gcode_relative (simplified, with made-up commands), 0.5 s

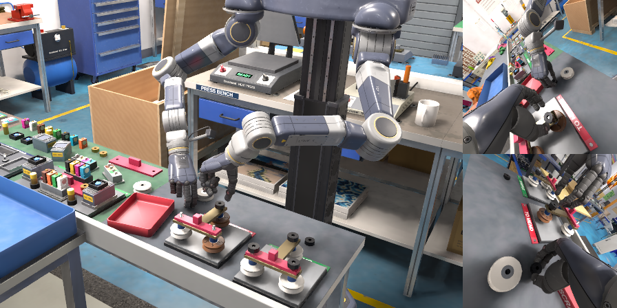R 450 -151 16, 0 0 -100, 66 75 0, 17, tips 15 30 124, 24 64 125, 6 60 125, -10 43 56, -22 42 51. L 513 -1 123, 0 0 -100, 5 100 0, 32, tips 15 -23 125, 24 -70 125, 6 -71 126, -10 -40 66, -21 -39 60. Base. Camera 1419 594 746, -77 -48 -43, -54 84 3

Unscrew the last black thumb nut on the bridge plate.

T1 G91 G1 X0.0 Y-0.4 Z-0.1 A0.0 B0.0 C0.0 S2.0
T1 M100 (middle) 0.2 1.5 1.3
T2 G91 G1 X0.5 Y0.0 Z-25.4 A0.0 B0.0 C0.0 S32.6
